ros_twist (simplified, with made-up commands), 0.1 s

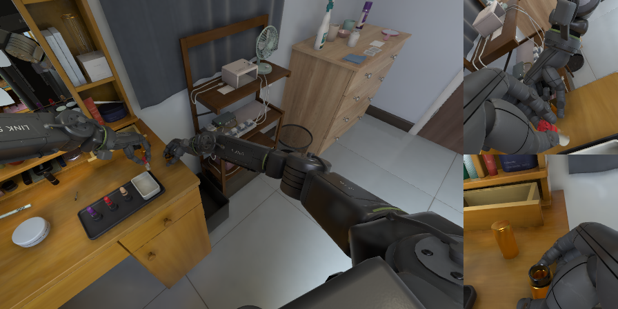R 659 -9 16, -6 76 -65, 100 8 0, 21, tips 13 16 104, 13 63 105, 5 37 58, -8 34 50, -18 33 45. L 600 50 105, -9 -11 -99, -57 82 -4, 7, tips 13 -29 105, 21 -47 106, 6 -50 105, -8 -36 47, -18 -35 42. Base. Camera 128 -31 567, 62 -26 -74, -39 -92 0

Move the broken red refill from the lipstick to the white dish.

right_twist: {linear: {x: 0.003, y: -0.024, z: 0.012}, angular: {x: 0.00, y: 0.00, z: 0.00}}
right_gripper: {position: 0.024}
right_thumb: {thumb_x: 0.000, thumb_y: 0.000, thumb_z: 0.000}
right_index: {index_x: 0.000, index_y: 0.000, index_z: 0.000}
right_middle: {middle_x: 0.000, middle_y: -0.005, middle_z: 0.019}
right_ring: {ring_x: 0.000, ring_y: 0.008, ring_z: 0.020}
right_little: {little_x: 0.000, little_y: 0.000, little_z: 0.000}
left_twist: {linear: {x: -0.043, y: 0.041, z: -0.034}, angular: {x: 0.10, y: -0.04, z: -0.40}}
left_gripper: {position: 0.000}
left_thumb: {thumb_x: 0.000, thumb_y: 0.000, thumb_z: 0.000}
left_index: {index_x: 0.000, index_y: 0.000, index_z: 0.000}
left_middle: {middle_x: 0.000, middle_y: 0.000, middle_z: 0.000}
left_ring: {ring_x: 0.000, ring_y: 0.000, ring_z: 0.000}
left_little: {little_x: 0.000, little_y: 0.000, little_z: 0.000}
cmd_vel: {linear: {x: 0.000, y: 0.000}, angular: {z: 0.00}}
